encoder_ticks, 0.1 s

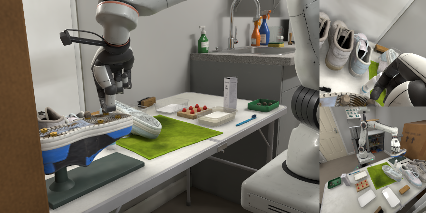R joints -53 10 99 -65 83 71, 496 348 859, 2 -3 -100, 88 -48 3, 1, tips 25 49 154, 26 81 157, 9 61 95, -14 58 85, -30 57 77. Torso joints 282. Base. Camera -164 844 1072, 66 -71 -24, -73 -68 -3
1448,2162,3175,1306,2997,2859,1,25,49,154,26,81,157,9,61,95,-14,58,85,-30,57,77,282,0,0,2048

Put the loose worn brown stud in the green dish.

1488,2074,3281,1400,2746,2718,0,25,56,152,27,74,153,9,61,93,-15,58,83,-30,58,75,282,0,0,2048
